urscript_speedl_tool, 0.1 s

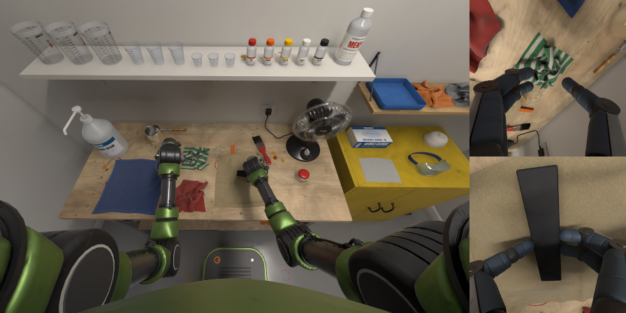R 92 918 447, 1 100 0, -13 0 -99, 32, tips 0 -27 129, 12 22 130, -12 23 130. L -284 775 498, 0 94 34, -50 -29 81, 40, tips 0 29 145, 12 -28 146, -12 -28 146. Base. Head 0 58. Camera 1836, 0 85 53, 100 0 0

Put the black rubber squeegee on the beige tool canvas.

speedl(in_tool([-0.088, -0.037, 0.002, -0.01, 0.04, -0.24]), a=5) # right
rq_move(219) # right
set_thumb([0.000, 0.000, 0.000]) # right
set_index([0.000, 0.000, 0.000]) # right
set_middle([0.000, 0.000, 0.000]) # right
speedl(in_tool([0.000, 0.000, 0.000, 0.00, 0.00, 0.00]), a=5) # left
rq_move(173) # left
set_thumb([0.000, 0.000, 0.000]) # left
set_index([0.000, 0.000, 0.000]) # left
set_middle([0.000, 0.000, 0.000]) # left
set_base([0.000, 0.000, 0.00])
set_head([0.00, 0.00])
